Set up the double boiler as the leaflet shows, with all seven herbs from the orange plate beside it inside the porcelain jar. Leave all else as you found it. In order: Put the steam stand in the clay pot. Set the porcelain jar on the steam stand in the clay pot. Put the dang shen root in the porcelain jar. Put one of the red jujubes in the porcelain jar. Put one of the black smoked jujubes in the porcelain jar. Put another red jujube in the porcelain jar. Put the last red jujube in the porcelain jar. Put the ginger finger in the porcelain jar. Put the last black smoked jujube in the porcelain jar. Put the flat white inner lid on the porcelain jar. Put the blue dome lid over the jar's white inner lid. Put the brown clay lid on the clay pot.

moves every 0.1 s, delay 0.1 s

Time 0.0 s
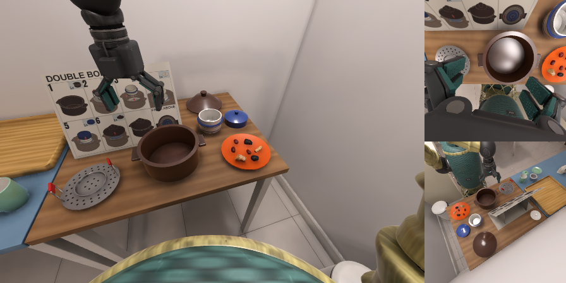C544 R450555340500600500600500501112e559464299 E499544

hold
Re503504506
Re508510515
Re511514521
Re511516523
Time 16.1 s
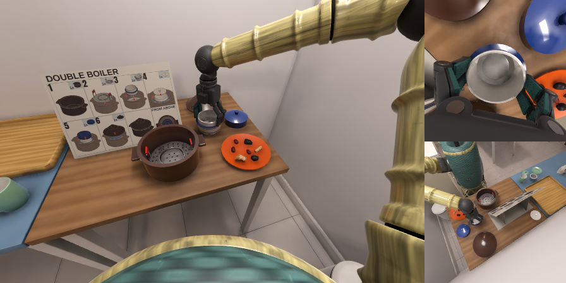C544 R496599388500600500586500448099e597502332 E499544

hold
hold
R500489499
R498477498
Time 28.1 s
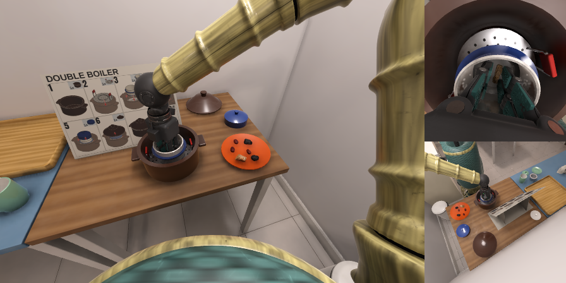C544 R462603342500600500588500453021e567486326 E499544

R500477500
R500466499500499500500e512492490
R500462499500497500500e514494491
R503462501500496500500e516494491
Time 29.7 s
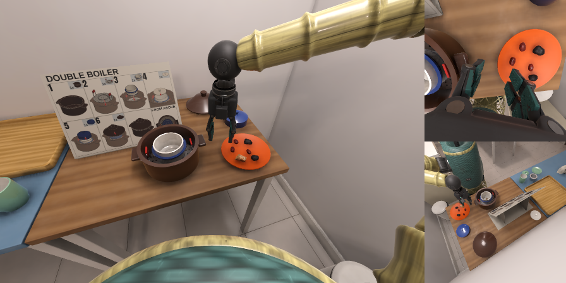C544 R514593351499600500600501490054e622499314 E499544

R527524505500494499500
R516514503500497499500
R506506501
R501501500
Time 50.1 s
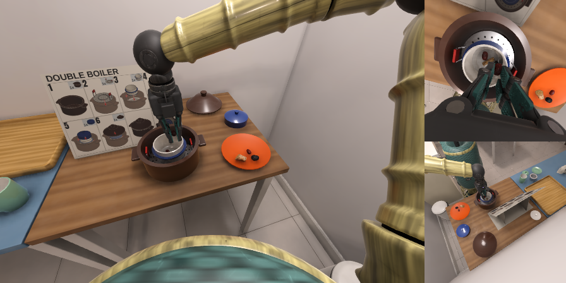C544 R464583342501600500595499532015e581492329 E499544

R491501497
R498499500
hold
R499500500
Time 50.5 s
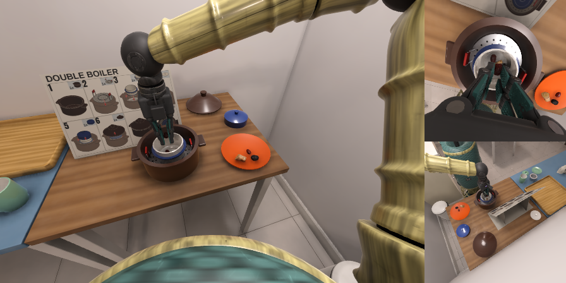C544 R463583342500600500595500532015e579491329 E499544

hold
hold
hold
R500509500
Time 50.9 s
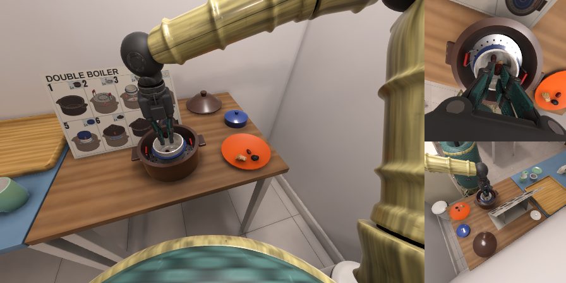C544 R463583342500600500595500532015e578491329 E499544

R501519500
R500528500e495510509
R500531499e495512511
R500526499
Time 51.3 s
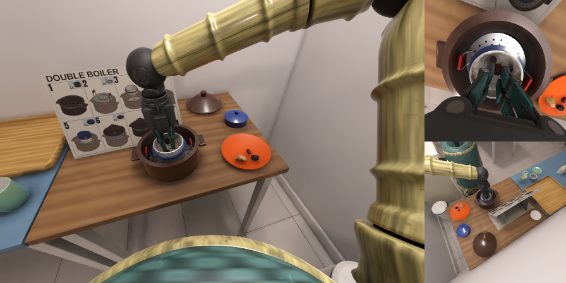C544 R463594341500600500595500532015e576495333 E499544

R500516500500500500510
R500507500500500500509
R500503500
hold
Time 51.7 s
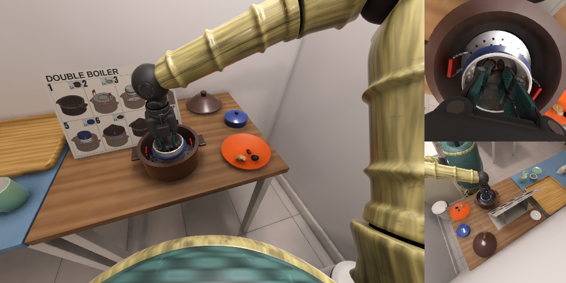C544 R463598342500600500595500532024e575496334 E499544

hold
hold
hold
hold
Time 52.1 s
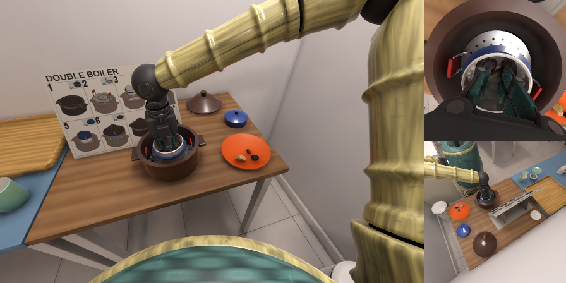C544 R463598342500600500595500532024e575496334 E499544

R500498499
R500488500
R500476500e506494494
R500466500e509491491
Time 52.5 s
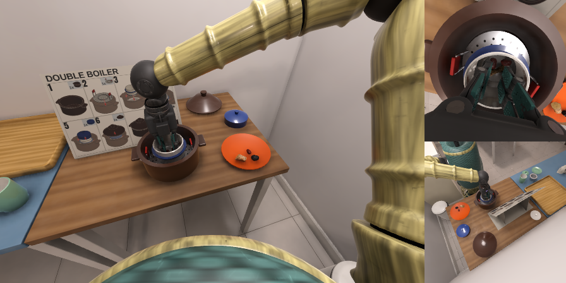C544 R463593341500600500595500532024e576494332 E499544

R503462500500500500530e511489489
R514467501e520491488
R527477503e531496488
R542488505500501500500e542502487
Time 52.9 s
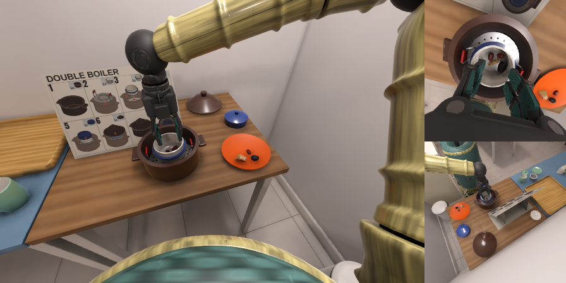C544 R469580342500600500595500532054e585491327 E499544

R551496506e550506486
R554504506e552510486
R554510506e551514486
R553514505e549516486
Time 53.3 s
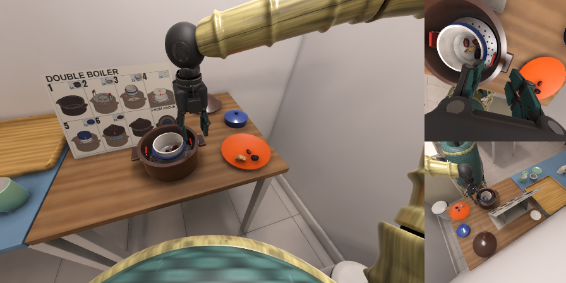C544 R491580345499600500595500531054e607495321 E499544

R552516506e547517485
R552518506500501499500e546520484
R551520506e544522484
R550521505e543523482
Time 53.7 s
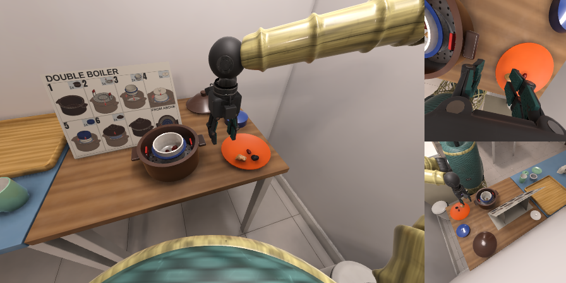C544 R514588347500600500595500530054e628504314 E499544

R549522505e541524482
R543522505e535523483
R535519504e527519486
R521511502
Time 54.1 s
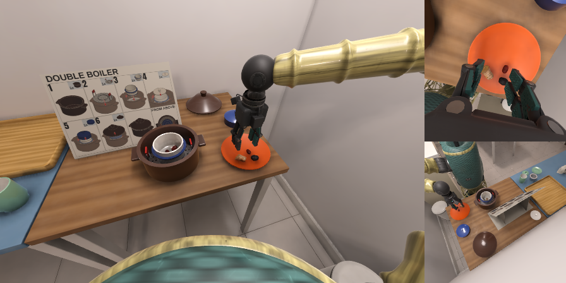C544 R534598349500600500595500530054e643514306 E499544

R509504500
R501501500
hold
R499500500500501500500
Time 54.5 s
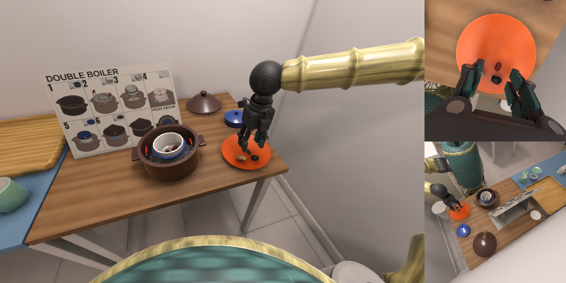C544 R535598349500600500595500530054e645515305 E499544

hold
R500499500
hold
hold
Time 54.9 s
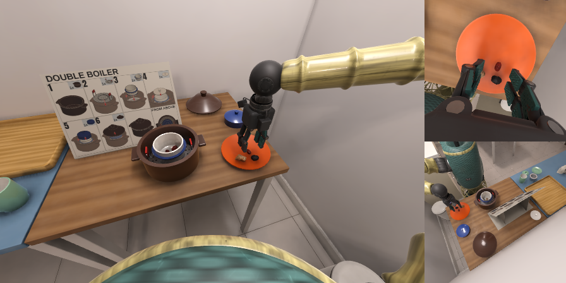C544 R535598349500600500596500529054e645515305 E499544

R499500500
hold
R498500500
hold
